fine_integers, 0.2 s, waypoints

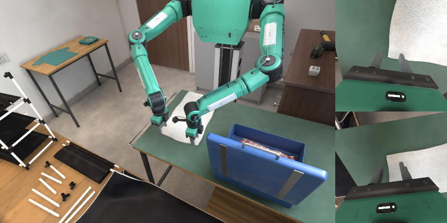R 662 -115 792, -4 0 -100, -100 -4 4, 47. L 658 85 784, -5 0 -100, -99 -10 5, 47. Base. Camera 1295 409 1610, -61 -45 -65, -51 85 -11
66220,-11453,79225,22485,-21598,-414,4685,65759,8469,78442,23077,-20816,-628,4727,0,0,0

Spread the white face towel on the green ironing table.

66252,-11442,78163,22406,-21726,-338,4685,65814,8468,77705,23140,-20873,-409,4727,2,13,7
